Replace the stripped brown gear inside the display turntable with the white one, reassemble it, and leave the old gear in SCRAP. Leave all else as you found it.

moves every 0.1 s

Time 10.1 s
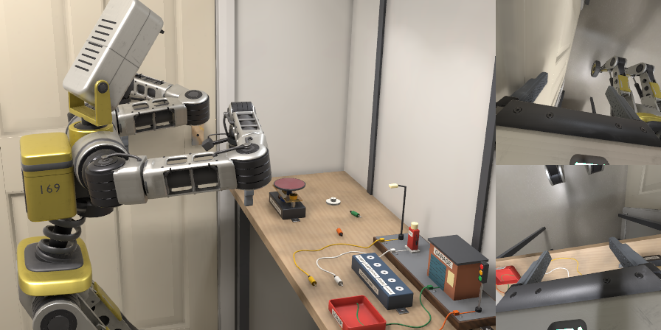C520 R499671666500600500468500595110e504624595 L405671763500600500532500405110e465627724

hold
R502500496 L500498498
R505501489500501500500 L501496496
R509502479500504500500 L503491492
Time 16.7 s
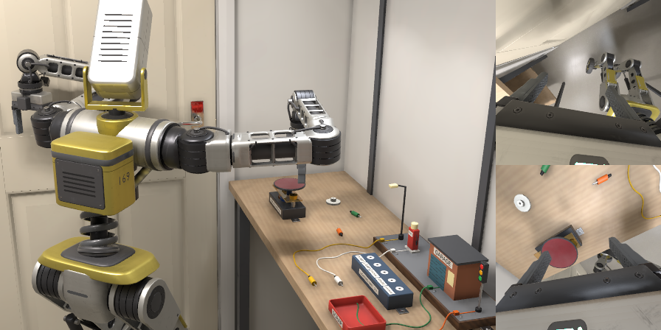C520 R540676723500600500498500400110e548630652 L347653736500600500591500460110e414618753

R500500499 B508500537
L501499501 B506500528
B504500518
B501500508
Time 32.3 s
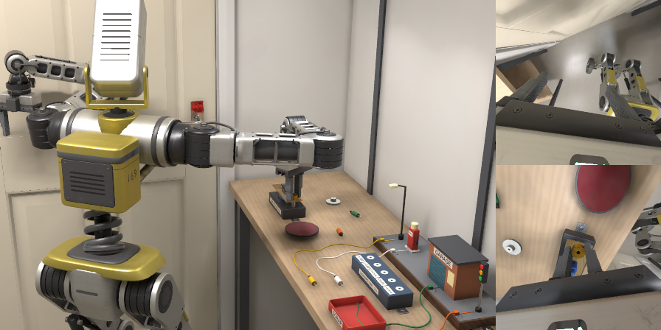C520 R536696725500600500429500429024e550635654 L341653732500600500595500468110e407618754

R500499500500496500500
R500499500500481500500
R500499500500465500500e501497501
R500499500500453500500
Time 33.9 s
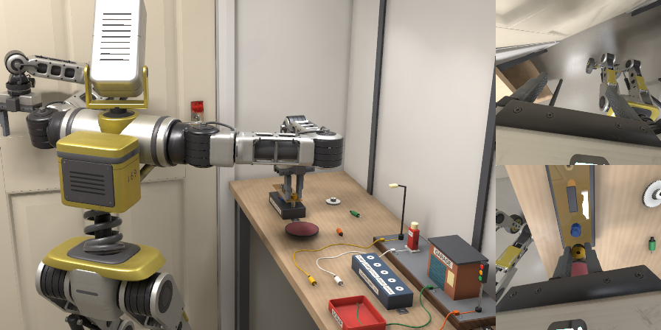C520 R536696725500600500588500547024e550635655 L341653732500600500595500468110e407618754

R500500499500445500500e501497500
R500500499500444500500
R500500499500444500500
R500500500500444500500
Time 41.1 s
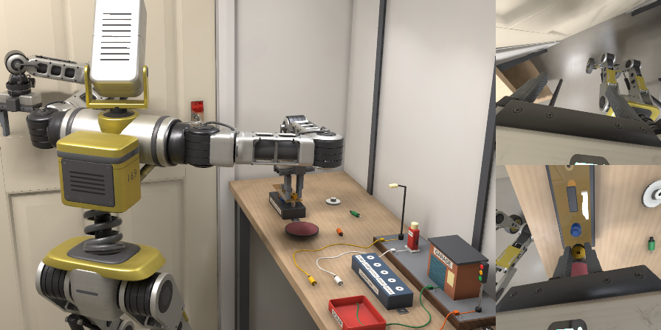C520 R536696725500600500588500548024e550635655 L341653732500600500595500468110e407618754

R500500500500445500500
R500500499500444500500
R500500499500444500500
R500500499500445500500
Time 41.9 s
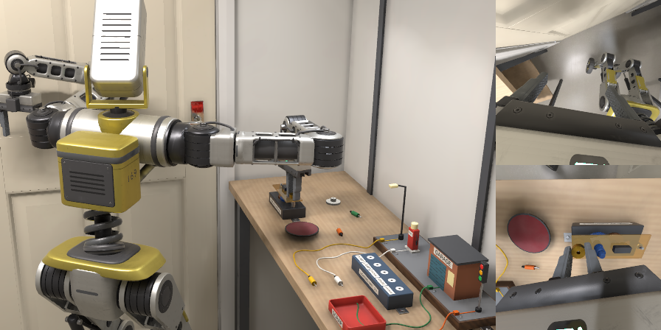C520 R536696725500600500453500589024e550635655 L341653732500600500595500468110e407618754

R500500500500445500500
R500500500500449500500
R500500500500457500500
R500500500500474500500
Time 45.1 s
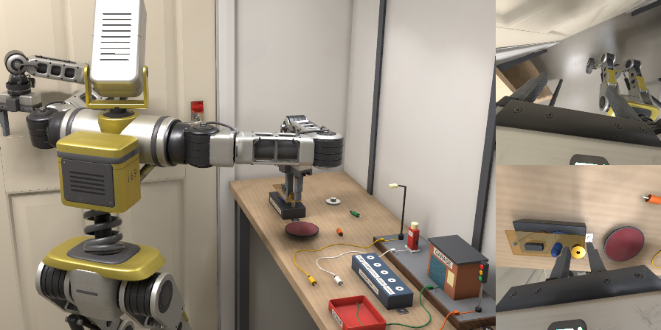C520 R536696725500600500544500410031e550635654 L341653732500600500595500468110e407618754

R500500500500555500500
R500500500500556500500
R500500500500556500500e501498501
R500500500499553500500
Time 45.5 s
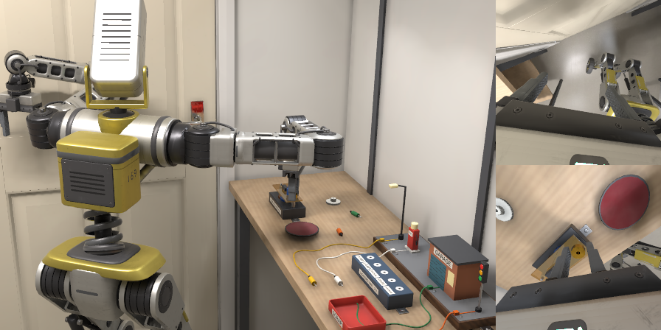C520 R536696725500600500464500407031e550635654 L341653732500600500595500468110e407618754

R500500500500548500500
R500500500500535500500
R500500500500516500500
R500500500500504500500
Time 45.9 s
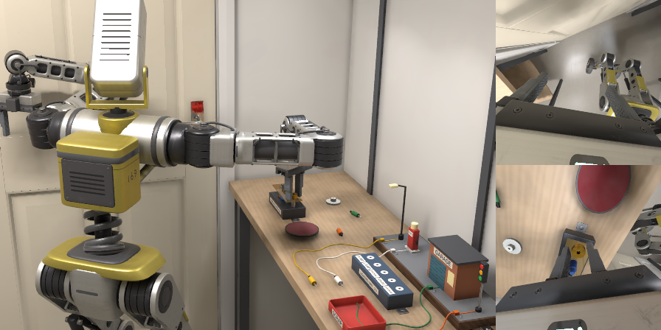C520 R536696725500600500429500429031e550635655 L341653732500600500595500468110e407618754

hold
R500500500500500500469
hold
R500499500
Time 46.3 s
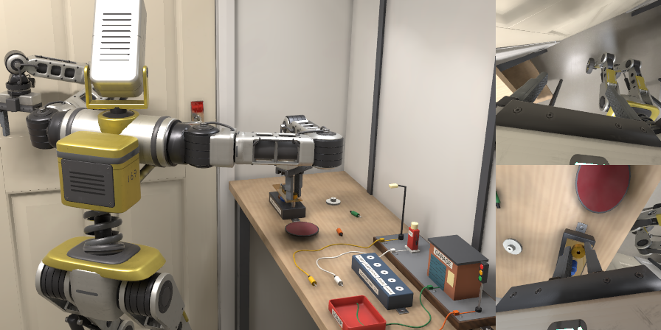C520 R536696725500600500429500429024e550635655 L341653732500600500595500468110e407618754

hold
R500499500500490500500
R500499500500473500500
R500499500500458500500
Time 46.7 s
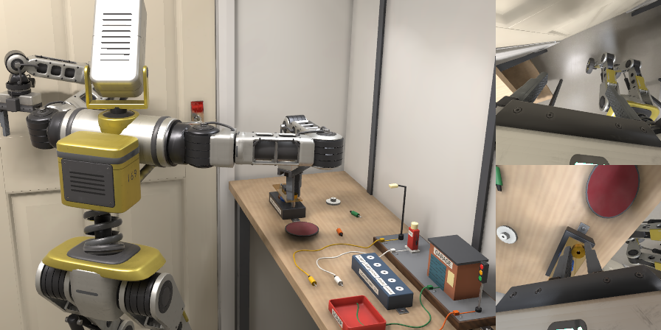C520 R536696725500600500451500413024e550635655 L341653732500600500595500468110e407618754

R500499500500449500500
R500499500500445500500e501498500
R500499500500445500500
R500500500500445500500
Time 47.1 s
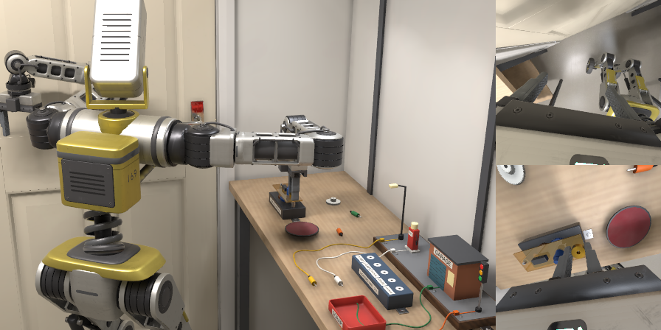C520 R536696725500600500529500404024e550635655 L341653732500600500595500468110e407618754

R500500500500444500500
R500500500500444500500
R500500499500445500500
R500500499500445500500e501497501
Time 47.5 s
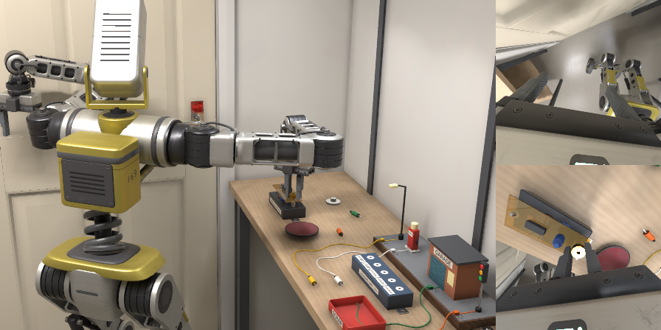C520 R536696725500600500590500457024e550635654 L341653732500600500595500468110e407618754

R500500499500444500500
R500500499500444500500
R500500499500444500500
R500500499500445500500
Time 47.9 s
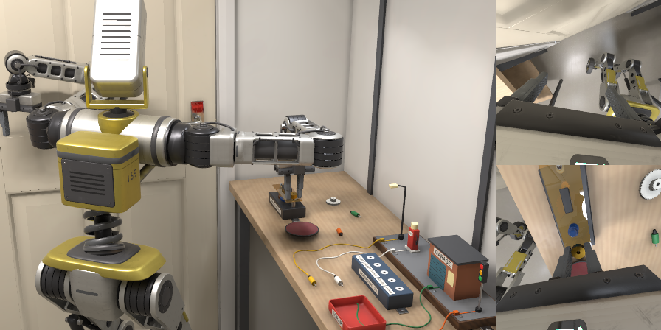C520 R536696725500600500592500538024e550635655 L341653732500600500595500468110e407618754

R500500499500445500500
R500500499500444500500
R500500499500444500500e501498500
R500500500500445500500
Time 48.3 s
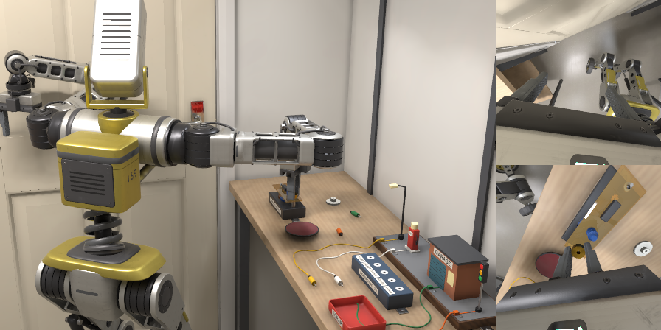C520 R536696725500600500534500594024e550635655 L341653732500600500595500468110e407618754

R500500500500445500500
R500500500500444500500
R501500500500444500500
R501500500500444500500
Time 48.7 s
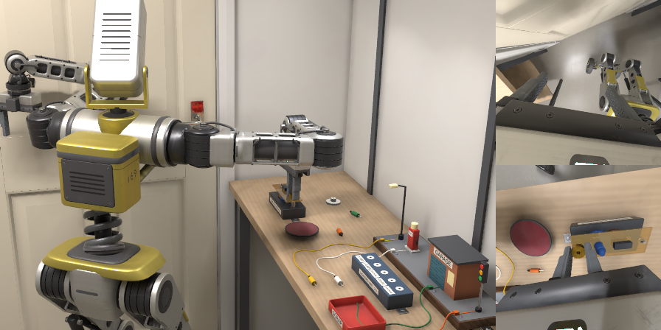C520 R536696725500600500453500589024e550635655 L341653732500600500595500468110e407618754

R500500500500444500500e501497500
R500500500501447500500
R500500500500452500500
R500500500500465500500
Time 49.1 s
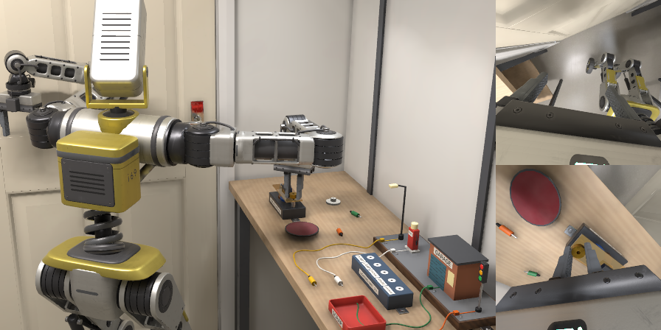C520 R536696725500600500406500533024e550634655 L341653732500600500595500468110e407618754

R500500500500483500500
hold
hold
R500500500500500500510
R500500500500500500507
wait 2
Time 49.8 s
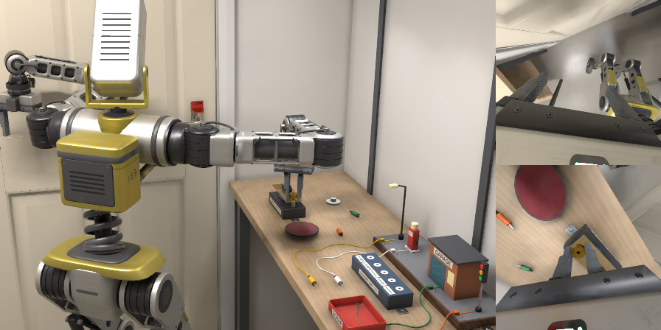C520 R536696725500600500403500525024e550634655 L341653732500600500595500468110e407618754

hold
hold
R500500500500503500500
R500500500500519500500
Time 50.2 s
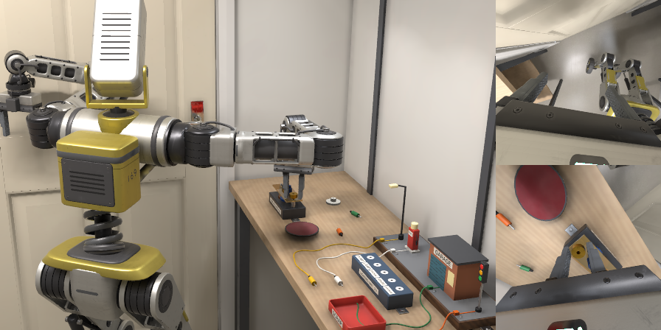C520 R536696725500600500404500527031e550634655 L341653732500600500595500468110e407618754

R500500500500536500500
R500500500500547500500
R500500500500552500500
R500500500500555500500
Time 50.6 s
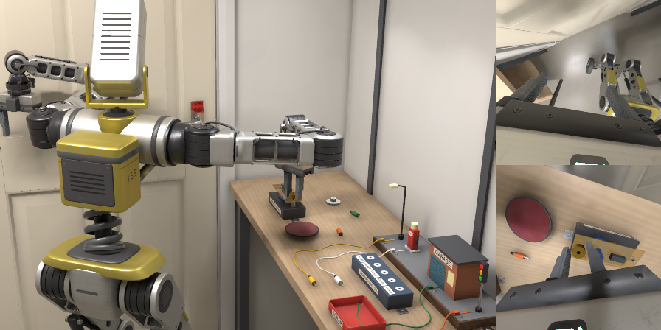C520 R536696725500600500439500580031e550635655 L341653732500600500595500468110e407618754

R500500500500556500500e501497500
R500500500500556500500
R500500500500555500500
R500501500500555500500
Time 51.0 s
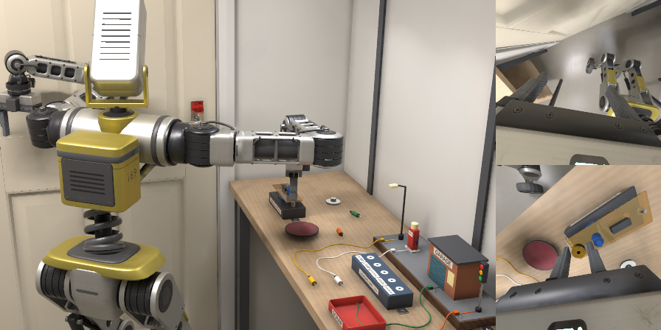C520 R536696725500600500518500598031e550634655 L341653732500600500595500468110e407618754

R500500500500556500500
R500500500500556500500
R500500500500555500500
R501500500500555500500e501498500
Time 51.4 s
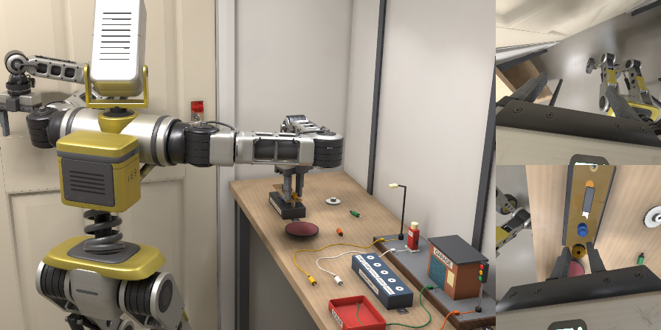C520 R536696725500600500585500553031e550635655 L341653732500600500595500468110e407618754

R501500500500556500500
R500500500500556500500
R499500500500555500500
R500500500500555500500
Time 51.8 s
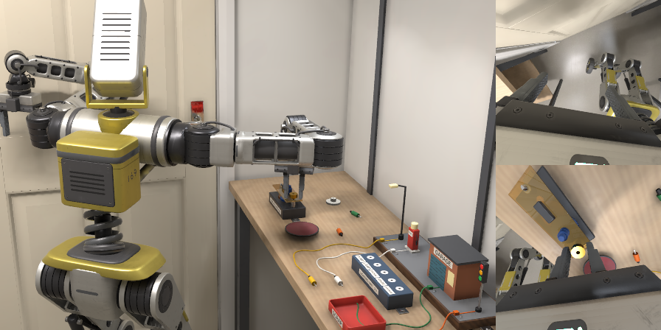C520 R536696725500600500596500473031e550635655 L341653732500600500595500468110e407618754

R500500500500556500500
R500500500500556500500e501498501
R500500500500555500500
R500499500500555500500
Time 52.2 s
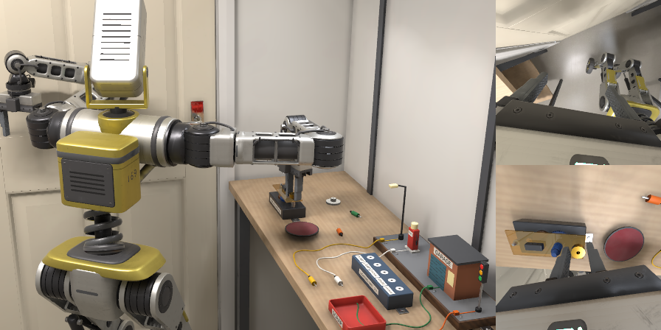C520 R536696725500600500553500415031e550635654 L341653732500600500595500468110e407618754

R500500500499556500500
R500500500499556500500
R500500500500555500500
R500500500500550500500
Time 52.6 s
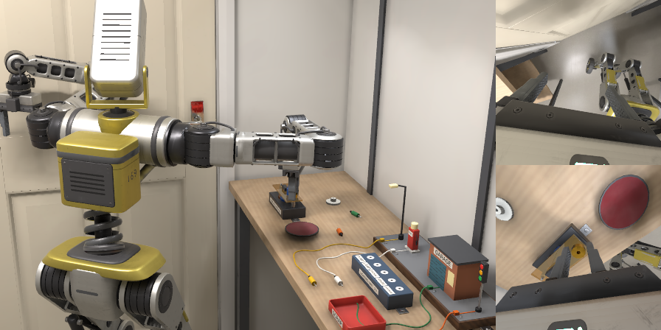C520 R536696725500600500464500407031e550635655 L341653732500600500595500468110e407618754

R500500500500543500500e501497501
R500500500500526500500
R500500500500509500500
hold
